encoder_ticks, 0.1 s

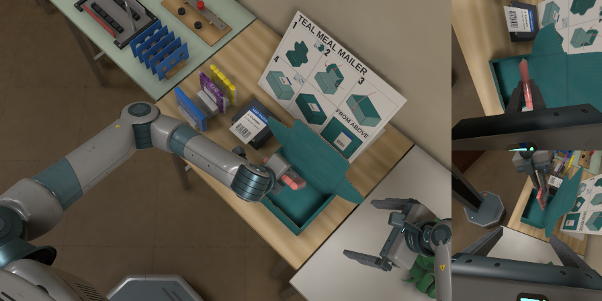R joints 111 46 -116 85 -50 70 -76, 660 -257 316, -5 44 -89, 98 21 5, 128. L joints 65 14 -72 105 36 -100 -15, 666 -10 191, 53 0 -85, 85 -1 53, 19. Torso joints 845. Base. Camera 291 -187 1333, 25 27 -93, 71 -70 -1
3305,2575,725,3010,1481,2840,1185,128,2783,2207,1234,3240,2455,906,1876,19,845,0,0,2048

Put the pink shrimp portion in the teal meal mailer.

3282,2593,722,2968,1504,2814,1234,128,2778,2164,1209,3229,2403,901,1907,0,845,0,0,2048
